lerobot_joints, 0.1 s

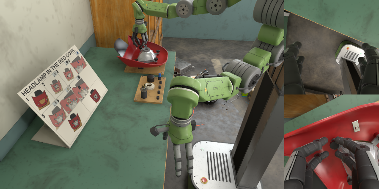R joints 20 51 12 27 145 110 -35, 647 -406 75, 0 0 -100, -94 35 0, 14, tips 18 -15 146, 18 15 146, -18 15 146, -18 -15 147. L joints 48 -17 79 49 56 -143 119, 362 506 126, 0 0 -100, 36 -93 0, 126, tips 18 74 147, 18 -74 147, -18 -74 147, -18 74 147. Torso joints 789. Base. Camera 386 979 730, 14 -78 -61, -99 -17 -2
{"right_j1.pos": 20.4, "right_j2.pos": 50.9, "right_j3.pos": 12.4, "right_j4.pos": 26.8, "right_j5.pos": 145.0, "right_j6.pos": 109.5, "right_j7.pos": -35.4, "right_grip.pos": 11, "right_thumb_x.pos": 18.4, "right_thumb_y.pos": -15.0, "right_thumb_z.pos": 146.4, "right_index_x.pos": 18.4, "right_index_y.pos": 14.7, "right_index_z.pos": 146.4, "right_middle_x.pos": -18.4, "right_middle_y.pos": 14.7, "right_middle_z.pos": 146.2, "right_ring_x.pos": -18.4, "right_ring_y.pos": -14.7, "right_ring_z.pos": 146.5, "left_j1.pos": 47.9, "left_j2.pos": -16.7, "left_j3.pos": 78.5, "left_j4.pos": 48.8, "left_j5.pos": 56.4, "left_j6.pos": -143.0, "left_j7.pos": 119.2, "left_grip.pos": 100, "left_thumb_x.pos": 18.4, "left_thumb_y.pos": 74.0, "left_thumb_z.pos": 146.6, "left_index_x.pos": 18.4, "left_index_y.pos": -74.1, "left_index_z.pos": 146.5, "left_middle_x.pos": -18.4, "left_middle_y.pos": -74.1, "left_middle_z.pos": 146.5, "left_ring_x.pos": -18.4, "left_ring_y.pos": 74.1, "left_ring_z.pos": 146.5, "t1.pos": 788.7, "forward.pos": 0.0, "left.pos": 0.0, "turn_left.pos": 0.0}

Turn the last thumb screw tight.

{"right_j1.pos": 20.2, "right_j2.pos": 49.0, "right_j3.pos": 16.4, "right_j4.pos": 24.5, "right_j5.pos": 145.2, "right_j6.pos": 109.0, "right_j7.pos": -65.5, "right_grip.pos": 11, "right_thumb_x.pos": 18.4, "right_thumb_y.pos": -15.1, "right_thumb_z.pos": 146.4, "right_index_x.pos": 18.4, "right_index_y.pos": 15.0, "right_index_z.pos": 146.5, "right_middle_x.pos": -18.4, "right_middle_y.pos": 15.0, "right_middle_z.pos": 146.3, "right_ring_x.pos": -18.4, "right_ring_y.pos": -15.0, "right_ring_z.pos": 146.7, "left_j1.pos": 47.9, "left_j2.pos": -16.7, "left_j3.pos": 78.5, "left_j4.pos": 48.8, "left_j5.pos": 56.4, "left_j6.pos": -143.0, "left_j7.pos": 119.2, "left_grip.pos": 100, "left_thumb_x.pos": 18.4, "left_thumb_y.pos": 74.0, "left_thumb_z.pos": 146.6, "left_index_x.pos": 18.4, "left_index_y.pos": -74.1, "left_index_z.pos": 146.5, "left_middle_x.pos": -18.4, "left_middle_y.pos": -74.1, "left_middle_z.pos": 146.5, "left_ring_x.pos": -18.4, "left_ring_y.pos": 74.1, "left_ring_z.pos": 146.5, "t1.pos": 788.7, "forward.pos": 0.0, "left.pos": 0.0, "turn_left.pos": 0.0}
